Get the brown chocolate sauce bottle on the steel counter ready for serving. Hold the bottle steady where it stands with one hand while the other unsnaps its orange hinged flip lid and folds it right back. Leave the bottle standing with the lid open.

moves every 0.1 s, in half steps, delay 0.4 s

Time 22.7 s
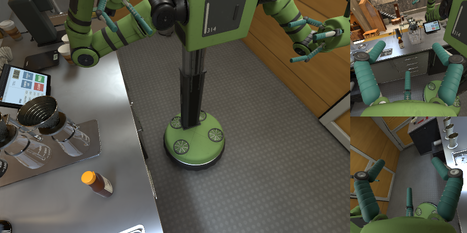C556 R479548345558529424420501440102e415594384 L583577362402507480479470593102e640621424

hold
R500502500 L500504500
R500510500e500510500 L500510500e500510500
R500522500e500522500 L500522500e500524500
R500536500e500536500 L500536500e500538498
R500548500e500548500 L500548500e500548500
R500558500e502560502 L500558498e498556504
R500564500e504566502 L500564500e498558506
R500562500e504564502 L500562500e498558504
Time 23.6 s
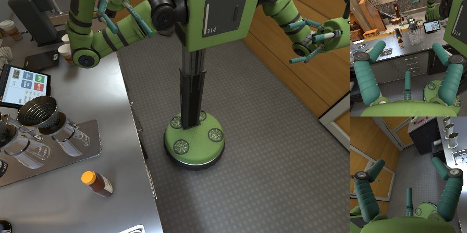C556 R479551345558529424420501440102e415598384 L583579362402507480479470593102e640625424

R500558500e502558500 L500558500e500556502
R500554500e500554500 L500554500e500554500
R500554500e500554500 L500554500e500554500
R500552500e500552500 L500552500e500552500
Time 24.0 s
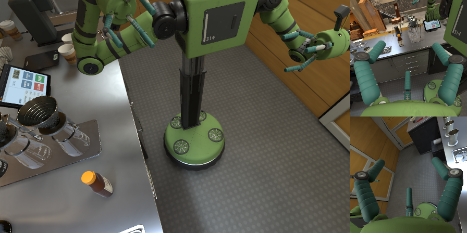C556 R479562345558529424420501440102e416608385 L583590362402507480479470593102e640634425

R500550500e500550500 L500550500e500550498
R500550500e500550500 L500550500e500550500
R500550500e500548500 L500550500e500550500
R500552500e500552500 L500552500e500550500
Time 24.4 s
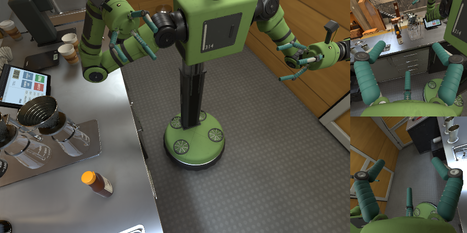C556 R479570345558529424420501440102e416618385 L583598362402507480479470593102e640643425

R500550500e500548500 L500550500e502550500
R500550500e498548500 L500550500e502550498
R500552500e498550500 L500550500e502552498
R500556500e500556500 L500556500e500556500
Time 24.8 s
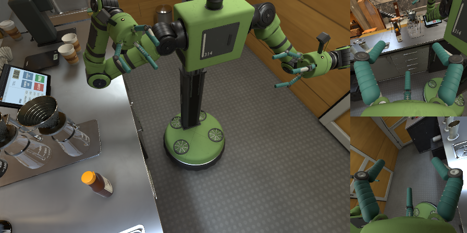C556 R479580345558529424420501440102e416626385 L583608362402507480479470593102e640652425

R500554500e500554500 L500554500e500554500
R500552500e500552500 L500552500e500554500
R500550500e500550500 L500550500e500552498
R500546500e498546498 L500546500e502550496
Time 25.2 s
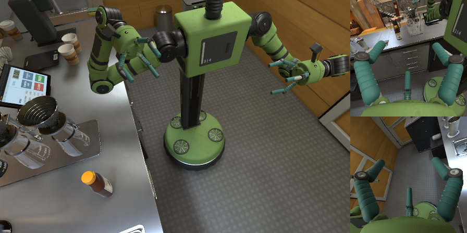C556 R479587345558529424420501440102e416635385 L583616362402507480479470593102e640661425

R500538500e496536496 L500538500e504544494
R500526500e496524498 L500526500e504532494
hold
hold
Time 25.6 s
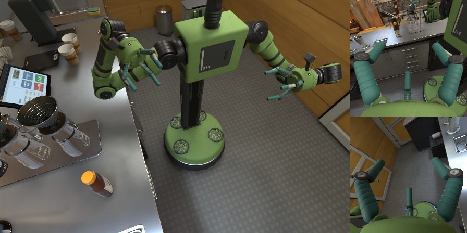C556 R479596345558529424420501440102e416644385 L583625362402507480479470593102e640670425

hold
hold
R498502496
R496502486502502498500
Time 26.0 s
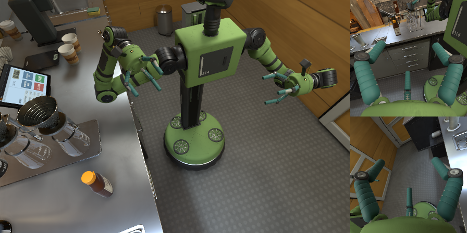C556 R479600345558529424420501440102e415646384 L583629362402507480479470593102e640674424

R487504472504504494500
R477510453508508492500e500514516
R464518431510512490500e499518528
R449532411514516490500e497520538
R433550398516522490500e497522544
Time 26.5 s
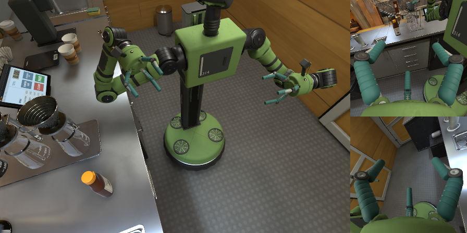C556 R478601344557529423420502441102e415647384 L583629362402507480479470593102e640674424

R415572388516528494500e498522552
R397594387518534497500e498520560
R383616395518538505500e498514564
R371632412520540511500e496506568
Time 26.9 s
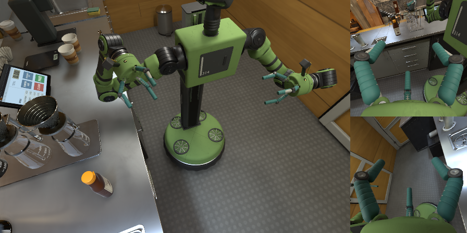C556 R472604332554531422416510446102e415650390 L583629362402507480479470593102e640674424

R366642432521538517500e496502568
R369640454521536521500e496494564
R379628474519530523500e498492558
R396610491517526524500e499490550
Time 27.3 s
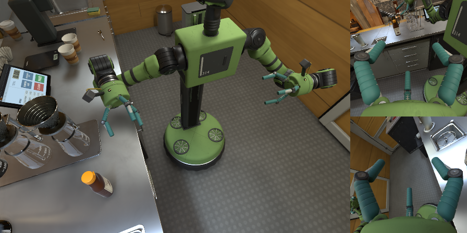C556 R456620313539539417408516464102e414653400 L583629362402507480479470593102e640674424

R418584500513518520500e499490538
R446554504508512514500e499490526
R472528503e500498512
Re500498504
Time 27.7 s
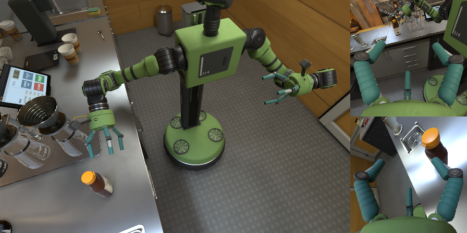C556 R434643304517552417402507484102e414652410 L583629362402507480479470593102e640674424

hold
hold
R500500500
hold
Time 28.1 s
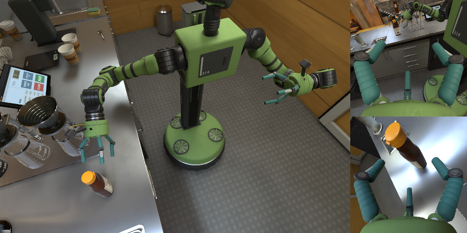C556 R425652304508557418400500491102e414651413 L583629362402507480479470593102e640674424

R500508494498500500500 L488502496500500500460
R503522480492500500500e510528496 L466504493502498500460
R507538460482500499500e518548491 L437508482504498498460
R510554436470500497500e524558489 L409512465504496496500
R512560424466500497500e522550483 L390514449504496496500
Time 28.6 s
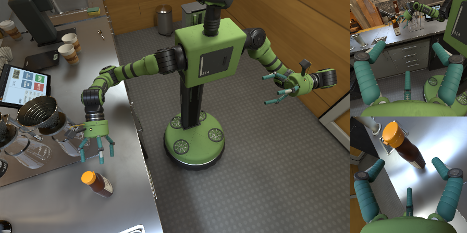C556 R425652304507557418400500491102e413651413 L583629362402507480479470593102e640674424

R510554424472500499500 L380514444504494496460
R508542434482500499500 L376514444506494496460
R504528448490500500500 L373514452506494496460
R501518464496500500482 L371514460506494496460
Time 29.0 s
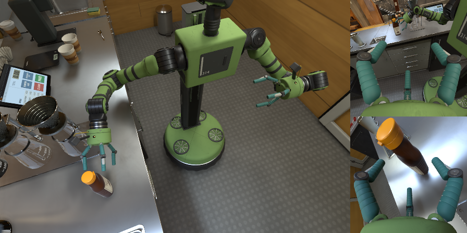C556 R427660295508545411400500491102e417659411 L569631357403509479477468592080e637675418

L367512468506494498476e434502434
R496504492500500500467 L365512478506494498500e428502438
L364512488506494496500e424502442
L364514498506494496500e422502446
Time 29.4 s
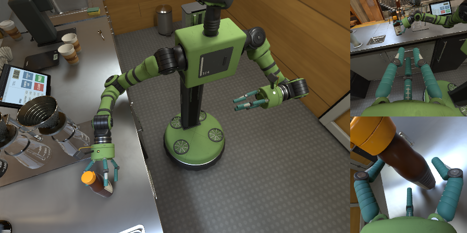C556 R428666285508538408400500491102e418661406 L548633348404512477474465590003e629675405

L364514508506492496500e417502450
L364514508508492496500e407502455
L364512498508492494500
L365514484508492494500
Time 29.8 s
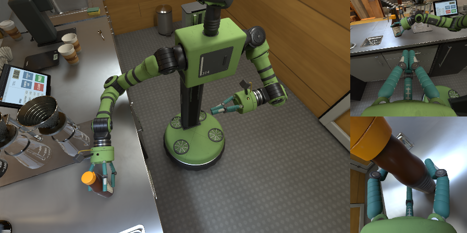C556 R428666284508538408400500491078e418661405 L525636345404515474471462588002e617675394

L365516476508492494500
L365516472510492494500
L365516472510492494500e393466467
L371516472512490492500e413448463
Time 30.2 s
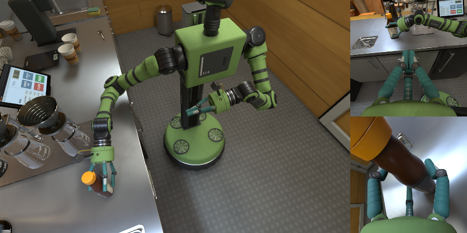C556 R428666284508538408400500491077e417661405 L502638344406519471466459585002e601674386

L383516473512490492500e433434460
L403516477512490492500e449432463
L427516480510490494500e461438471
L452512485508492494500e475454481
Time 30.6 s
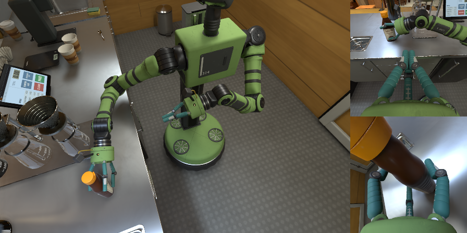C556 R428666284508537408400500491077e417661405 L480641340408524469461456581002e583669380

L474508491e488472488
L490504494
hold
hold
